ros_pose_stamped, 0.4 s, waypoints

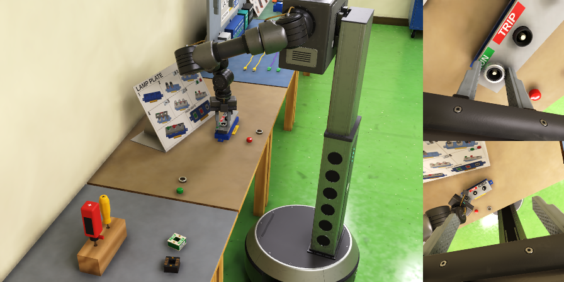R 452 -50 502, 0 0 -100, -14 -99 0, 110. L 368 154 63, 0 0 -100, -88 -47 0, 37. Base. Camera -379 1968 1166, 35 -78 -52, -92 -40 0
right_pose: {position: {x: 0.4518, y: -0.0502, z: 0.5021}, orientation: {x: -0.997, y: 0.073, z: 0.000, w: 0.001}}
right_gripper: {position: 0.1100}
left_pose: {position: {x: 0.3680, y: 0.1536, z: 0.0628}, orientation: {x: -0.858, y: 0.514, z: 0.002, w: 0.001}}
left_gripper: {position: 0.0366}
base: {forward: 0.0000, left: 0.0000, turn_left: 0.000}

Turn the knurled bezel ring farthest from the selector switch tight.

right_pose: {position: {x: 0.4517, y: -0.0505, z: 0.5018}, orientation: {x: -0.997, y: 0.073, z: 0.000, w: 0.001}}
left_pose: {position: {x: 0.3675, y: 0.1532, z: 0.0629}, orientation: {x: -0.983, y: 0.182, z: 0.002, w: 0.001}}
left_gripper: {position: 0.0000}
base: {forward: 0.0002, left: 0.0000, turn_left: 0.000}
